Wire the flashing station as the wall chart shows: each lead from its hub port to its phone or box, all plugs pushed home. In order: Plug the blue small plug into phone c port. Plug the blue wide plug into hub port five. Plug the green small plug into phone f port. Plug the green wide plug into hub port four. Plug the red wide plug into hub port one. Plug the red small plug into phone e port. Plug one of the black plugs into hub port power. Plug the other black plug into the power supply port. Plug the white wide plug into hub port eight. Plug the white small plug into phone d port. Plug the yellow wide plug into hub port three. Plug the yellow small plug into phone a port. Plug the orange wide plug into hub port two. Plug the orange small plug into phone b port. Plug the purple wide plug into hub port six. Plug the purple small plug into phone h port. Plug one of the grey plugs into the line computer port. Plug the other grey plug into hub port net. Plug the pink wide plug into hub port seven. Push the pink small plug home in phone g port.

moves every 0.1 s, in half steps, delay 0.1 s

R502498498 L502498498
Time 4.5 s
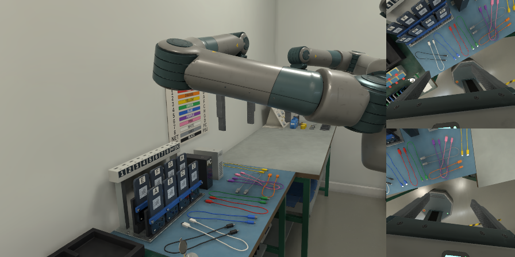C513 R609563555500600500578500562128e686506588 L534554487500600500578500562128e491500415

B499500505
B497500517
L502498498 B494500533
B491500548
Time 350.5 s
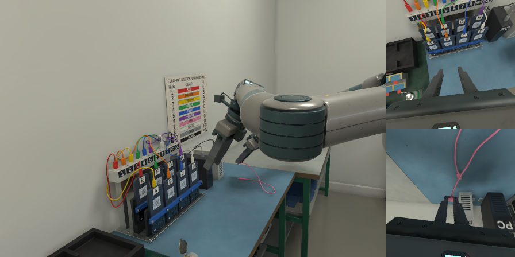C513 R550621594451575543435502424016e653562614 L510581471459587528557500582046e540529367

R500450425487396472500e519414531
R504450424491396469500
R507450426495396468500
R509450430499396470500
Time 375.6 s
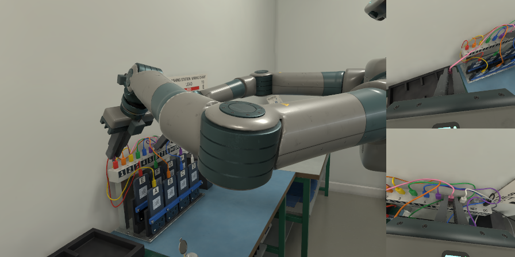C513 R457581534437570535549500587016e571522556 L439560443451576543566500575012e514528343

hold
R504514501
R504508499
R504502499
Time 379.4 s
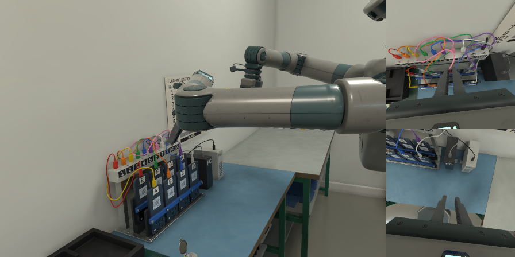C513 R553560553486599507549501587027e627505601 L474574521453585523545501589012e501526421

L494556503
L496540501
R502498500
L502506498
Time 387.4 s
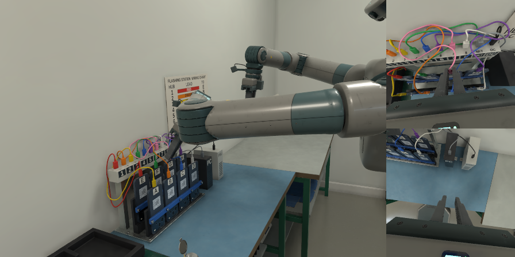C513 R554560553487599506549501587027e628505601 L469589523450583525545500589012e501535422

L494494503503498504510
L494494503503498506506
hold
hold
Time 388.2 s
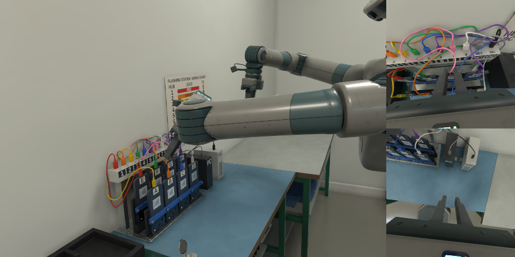C513 R554560553487599506549501587027e628505601 L469589524448582526545500590018e501535422

L502494498
hold
L502496498500500500482
hold
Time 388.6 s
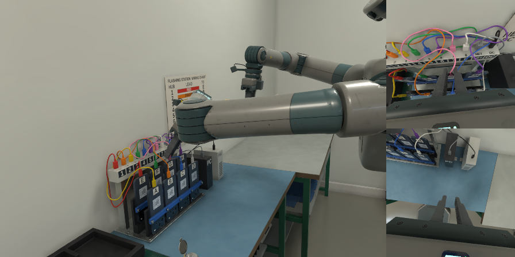C513 R554560553487599506549501587027e628505601 L469588524448582526545500590016e501534422

hold
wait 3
L501504496508506511500
L503512495511512519500
L503518495511512519500
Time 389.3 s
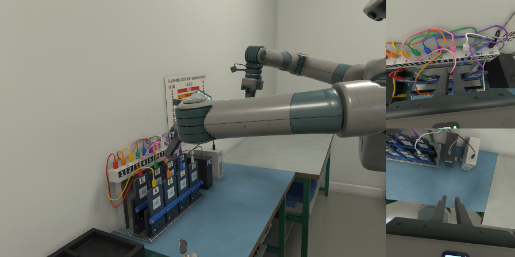C513 R554560553487599506549501587027e628505601 L469588524447581526545500589012e501534421

L503524495
L501528496
L500534498
hold
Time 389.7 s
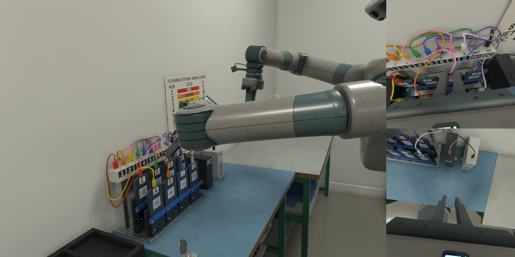C513 R555560553487599506549501587027e628505601 L469588524441573534550500587012e500537416

hold
hold
L500528498
L502524498
L502514498
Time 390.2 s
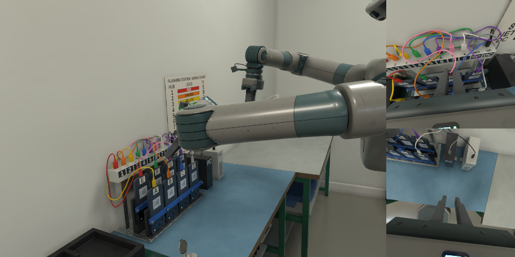C513 R555560553487599506549501587027e628505601 L469588524441573534550500587012e500537416

L502504498
L502492498
L504482497
L507472495499500496500
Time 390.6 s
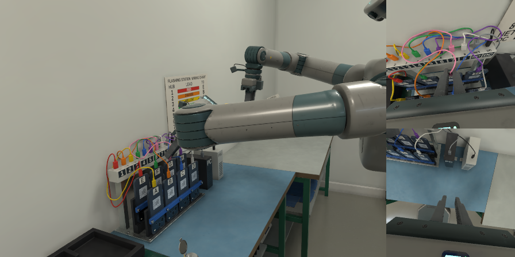C513 R554560553488599506549501587027e628505601 L469588524442575533550500587012e500536417

L511468492499500496500
L515476490497500494500e500494502
L515484490495500493500
hold
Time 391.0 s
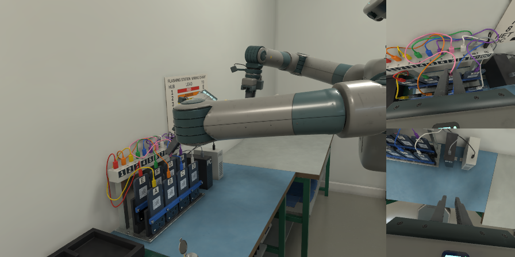C513 R554560553487599506549501587027e628505601 L471583523445577532550500587012e500534416

hold
hold
hold
L492504503500492500500
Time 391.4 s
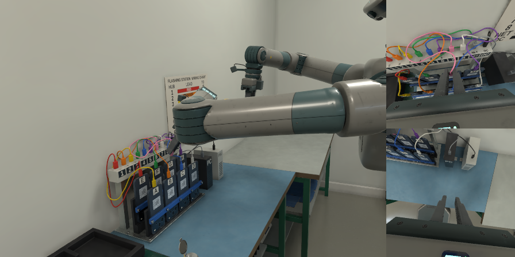C513 R554560553488599506549501587027e628505601 L471583522446578531550500587012e500533417

L483510507500488500500
L485518508500488502500
L491518505
L501512506
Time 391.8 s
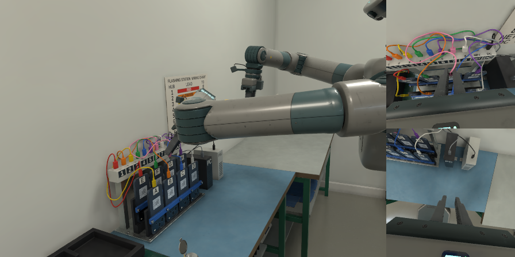C513 R554560553487599506549501587027e628505601 L469585524444578528545500589012e501534420

L507504509
L513500516
L516500522
L515500520
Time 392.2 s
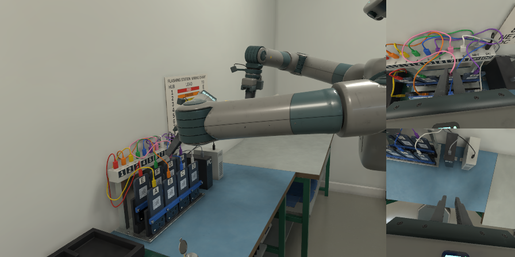C513 R554560553487599506549501587027e628505601 L470586527444578528544500590012e502535423

L510498513
L499496494
L490496475
L487498468
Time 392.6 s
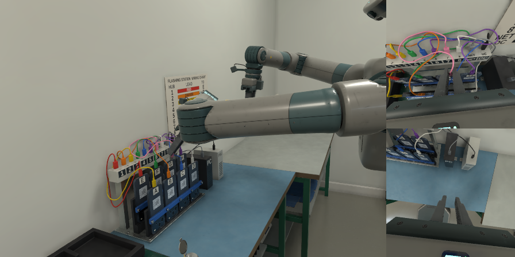C513 R554560553487599506549501587027e628505601 L471586528444578527544500590012e502535425

L491498471
L493502483
L493504495
L496506499
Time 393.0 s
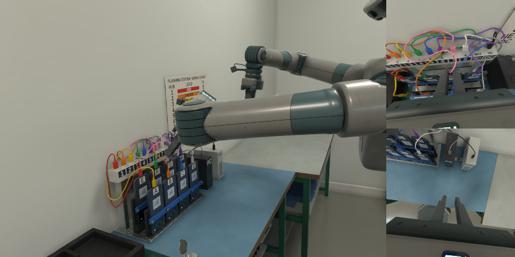C513 R554560553487599506549501587027e628505601 L469587524444578528544500590012e501535420

L498508500
L500512498
L502514498502500502500
L501516496503500504500
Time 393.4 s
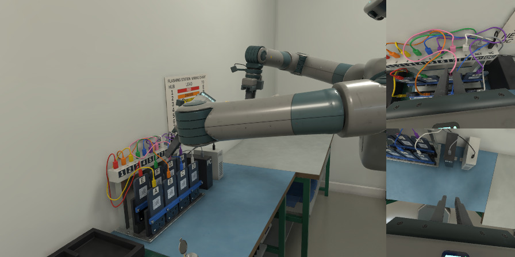C513 R554560553487599506549501587027e628505601 L469587524444578528544500590012e501535420

L503518495503500506500
L503522495503500504500
L503524495502500502500
L501526496500500500500
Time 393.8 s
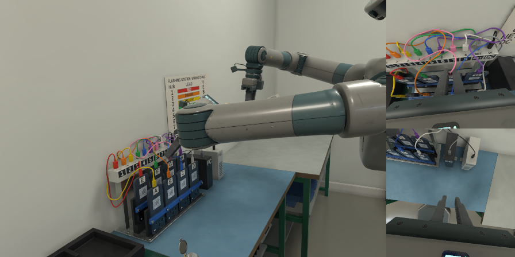C513 R554560553487599506549501587027e628505601 L469588524440574530544500590012e501537419

hold
L502526498
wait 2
L502514498
L503504495
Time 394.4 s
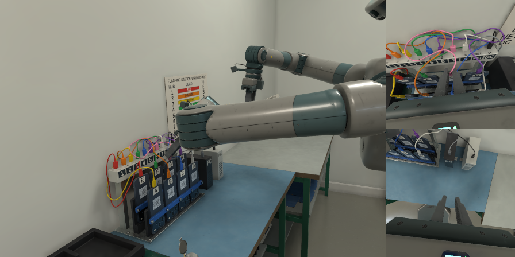C513 R554560553487599506549501587027e628505601 L469588524439573531544500590012e501538419

L502500498
L500500498
hold
hold
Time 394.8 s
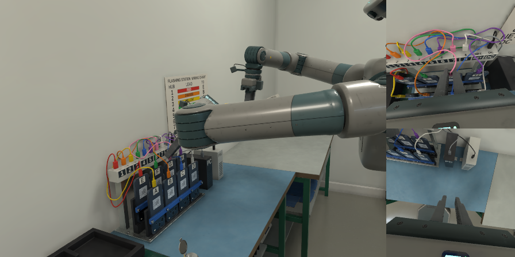C513 R554560553488599506549501587027e628505601 L469588524440574530544500590012e501537419

hold
hold
L504510497505500505500
L507518495508500513500
L507520495511500519500
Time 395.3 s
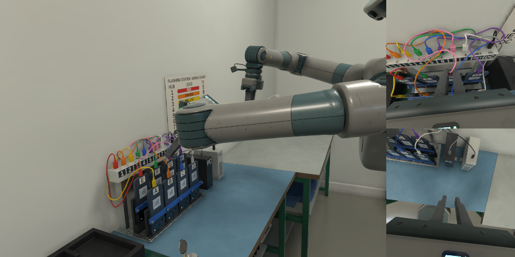C513 R554560553487599506549501587027e628505601 L469588524439574530544500590012e501537419

L507520495508500515500
L507524495505500507500
L505528495
hold
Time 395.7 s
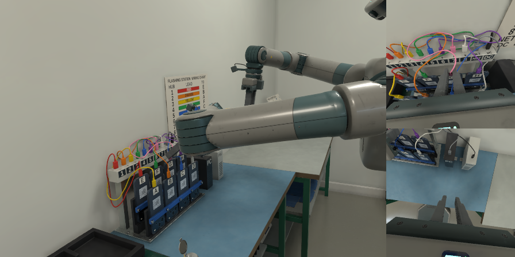C513 R554560553487599506549501587027e628505601 L470587523430563535545499590012e501541416

hold
hold
L502526498492500487500
L500522498489500479500
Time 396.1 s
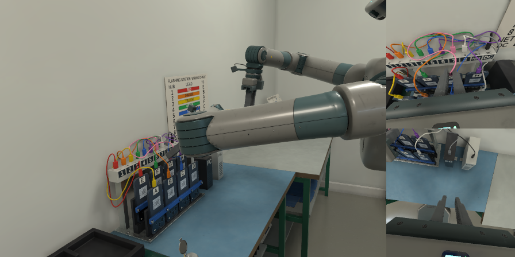C513 R555560553487599506549501587027e628505601 L470588523430562536545499590012e501541416

L498522498486500474500
L498520498486500474500
L496520499486500476500
L498520500486500478500
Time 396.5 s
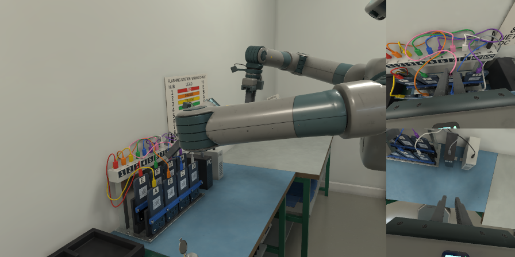C513 R554560553487599506549501587027e628505601 L470588523437571532545499590012e501538418

L496520501486500478500
L498522500489500479500
L498524498492500485500
L500526498
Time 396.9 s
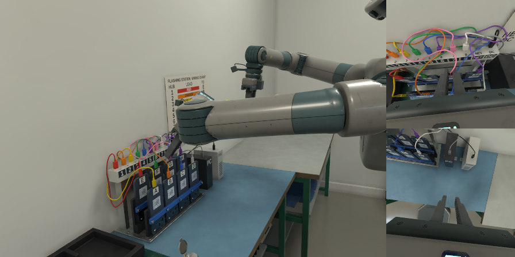C513 R554560553487599506549501587027e628505601 L469588524448581526545500590012e501534422

L500526498497500494500
hold
hold
hold
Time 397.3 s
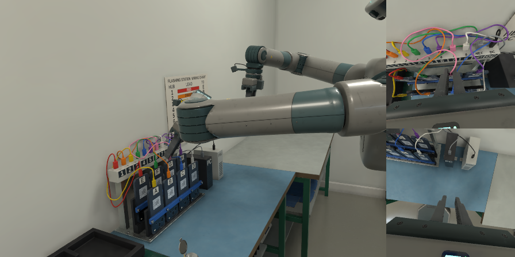C513 R555560553487599506549501587027e628505601 L469588524449582525545501589012e501534422

L502516498499504496500
L504506499499510496500
L504502499
L504496499
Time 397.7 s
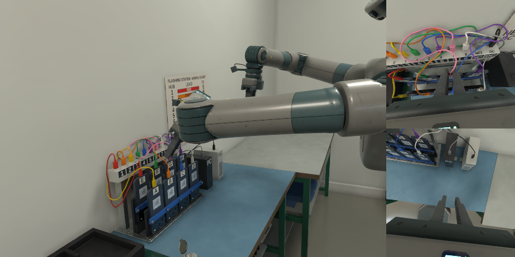C513 R554560553488599506549501587027e628505601 L469588524451583526547500588012e501534421

L504494499
hold
hold
hold
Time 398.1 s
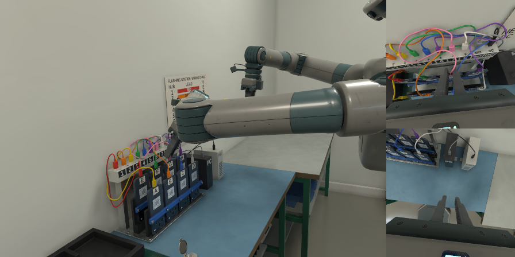C513 R554560553488599506549501587027e628505601 L469588524451583526548500588012e501533421

L504496497
hold
hold
L504496497
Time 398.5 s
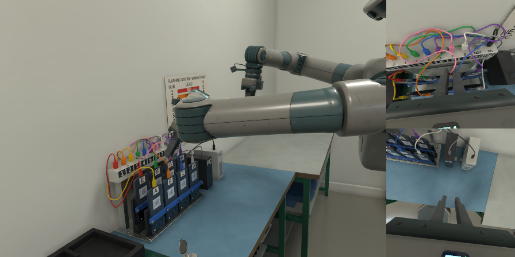C513 R554560553487599506549501587027e628505601 L469587524451583527549500587012e501533421

L504494497
L504488497
L504482497
L503476495500500498500
L507478493497500496500
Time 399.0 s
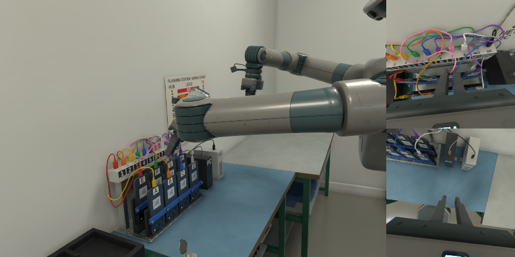C513 R554560553487599506549501587027e628505601 L469586524452583527549500587012e501532421

L509484491497500494500
L510492488497500492500
L509494491497500494500
hold
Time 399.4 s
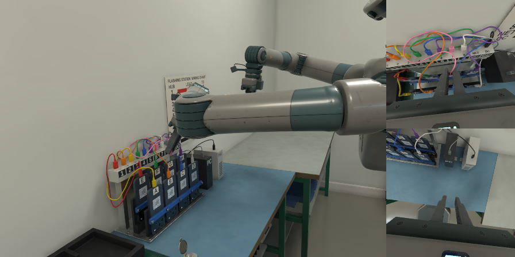C513 R554560553487599506549501587027e628505601 L470583523454585526549500587012e501530421

hold
hold
L490506504500496500500
L481514509500492500500
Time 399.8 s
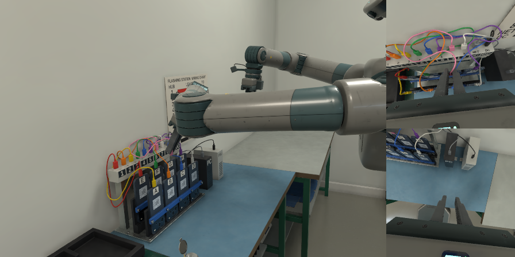C513 R554560553487599506549501587027e628505601 L471583523455586525549500587012e501530421

L483520509500492500500
L491518505
L501512508500498502500
L510504515
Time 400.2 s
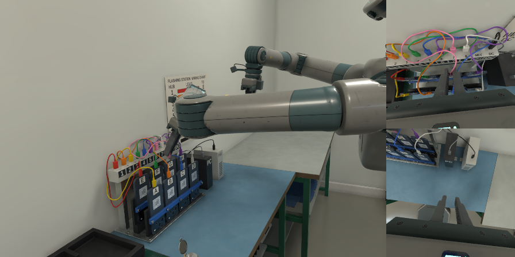C513 R554560553488599506549501587027e628505601 L468586524455586523545500589012e501531423

L518500524
L521498529
L518498527
L513498518
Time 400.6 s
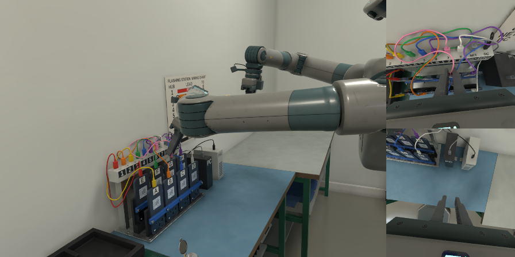C513 R554560553487599506549501587027e628505601 L471587529454586523545500589012e502532427

L499498492
L485498468
L481496458
L486498462
